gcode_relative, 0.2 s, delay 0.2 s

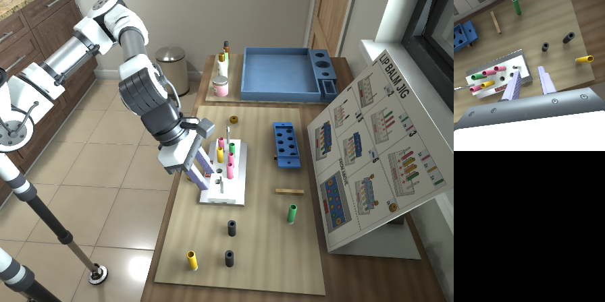R 622 -277 130, 35 -26 -90, -60 -80 0, 36. Camera 509 -676 612, 27 66 -70, 92 -40 -3

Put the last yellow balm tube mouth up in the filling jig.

G91 G1 X-26.0 Y-37.0 Z-4.6 A0.0 B0.5 C-5.3 S35.8
